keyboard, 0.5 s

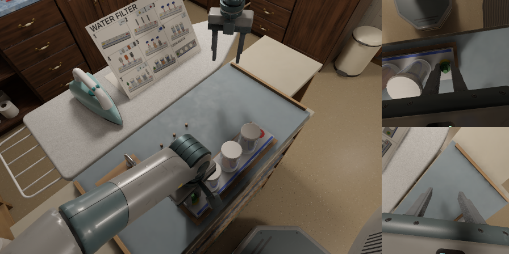R 104 561 659, 0 100 0, 98 0 -20, 70. L -18 673 205, 0 100 0, -71 0 -70, 25. Base. Camera 738, -3 83 55, 100 3 0

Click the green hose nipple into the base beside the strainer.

R> d1 L> f16 x14
